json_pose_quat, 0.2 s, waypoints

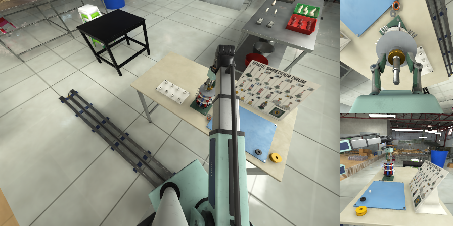R 481 525 224, 0 0 -100, -98 20 0, 52. Base. Camera -10 226 783, 26 42 -87, 85 -53 0
{"arm": {"position": [0.481, 0.525, 0.224], "rotation": [0.000, 0.634, -0.773, 0.001], "gripper": 0.052}, "base": [0.000, 0.000, 0.000]}

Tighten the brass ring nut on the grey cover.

{"arm": {"rotation": [0.000, 0.840, -0.543, 0.001]}}
